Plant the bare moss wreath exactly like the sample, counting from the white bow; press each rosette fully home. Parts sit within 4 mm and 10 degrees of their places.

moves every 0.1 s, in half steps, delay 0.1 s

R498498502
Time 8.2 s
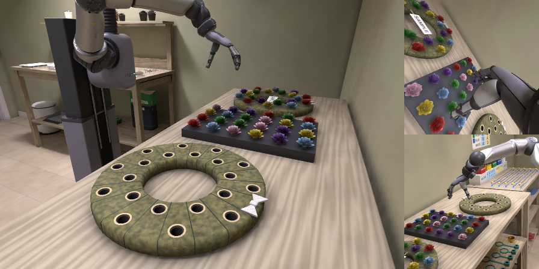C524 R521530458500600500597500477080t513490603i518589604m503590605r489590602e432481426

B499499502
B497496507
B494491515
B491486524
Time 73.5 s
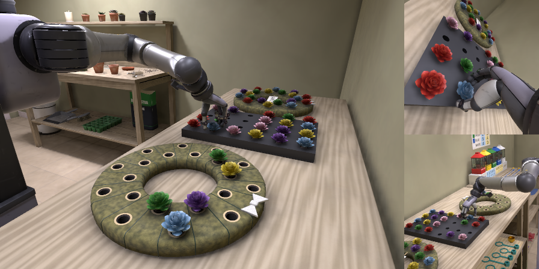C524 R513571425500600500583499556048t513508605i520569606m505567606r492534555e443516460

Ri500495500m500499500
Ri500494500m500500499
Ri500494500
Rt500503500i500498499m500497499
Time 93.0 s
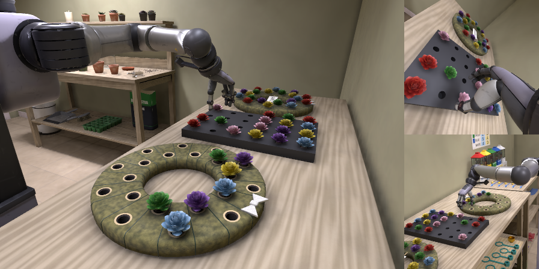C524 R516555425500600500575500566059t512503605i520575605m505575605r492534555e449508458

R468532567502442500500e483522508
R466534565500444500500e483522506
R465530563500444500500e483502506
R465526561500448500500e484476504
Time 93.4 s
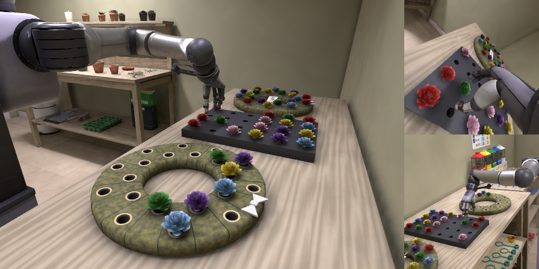C524 R511561436500600500548500588059t512503605i520575605m505575605r492534555e445511460

R469516552500454500500e490460500
R473510543500460500500e495458497
R479504533500470500500e495466497
R485502524500478500500e496476499
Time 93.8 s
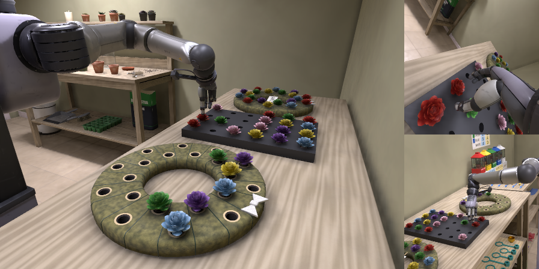C524 R506564445500600500523500597059t512503605i520575605m505575605r492534555e443506460

R489504513e500488498
R493504506
R496504501
hold
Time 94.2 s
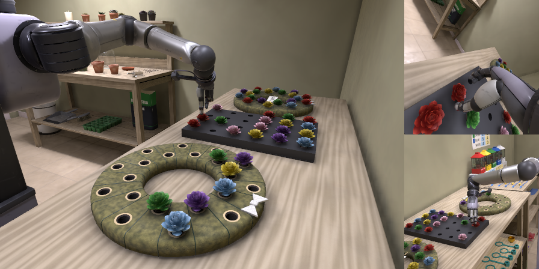C524 R504565448500600500516500599059t512503605i520575605m505575605r492534555e443503460

hold
hold
R495516497t500503500i500496500m500495500
R493532495
R493536495t500503500i500496500m500495500
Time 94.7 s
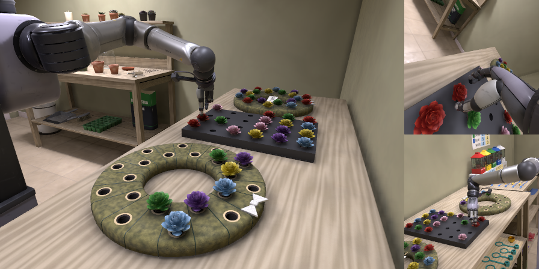C524 R504565448500600500516500599058t512504605i520574605m505574605r492534555e443503460

R495526497t500503500i500495500m500495500
R498512498t500503500m500495500
R498506500t500503500i500495500m500495500
Rt500503500i500495500m500501500
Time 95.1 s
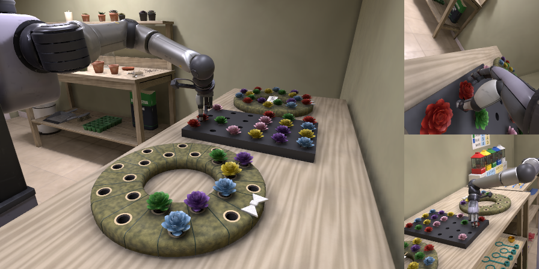C524 R504571447500600500516500599047t512508605i520568606m505568605r492534555e443505460

Rt500503500i500495500m500501500
Rt500504500i499500500
Rt500504500
Rt500501500i499498500m500499500
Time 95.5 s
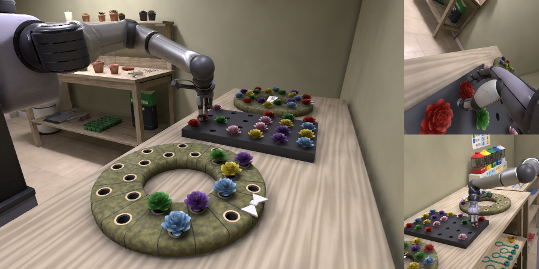C524 R504571447500600500516500599044t512511605i520566606m505568605r492534555e444506460

R498496498t500504499i500494499m500497499r500500499
R498482498t500505499i500493499m500496499r500500497
R498462498t500507499m500496499e496486499
R499438496502502500500e493466497
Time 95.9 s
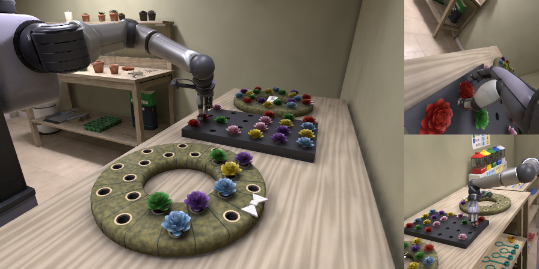C524 R504570447500600500516500599041t512512604i520565605m505566605r492534553e443505460

R505422487500508500500m500497500r500500498e496440491
R517416465500520500500r500500498
R530420444500534500500r500500498
R538438424500544500500t501507500i500495500m500497500r500501498
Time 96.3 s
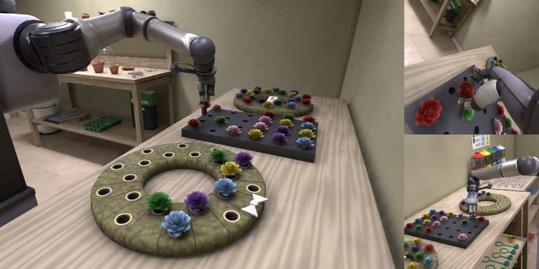C524 R506557444500600500523500597040t512512604i520564605m505565605r492534551e443497458

R544460412500552500500t501505500i500496500m500498500
R542480406500556500500e543490480
R542490402500556500500e547498479
R537496401500556500500r500500501e548502477
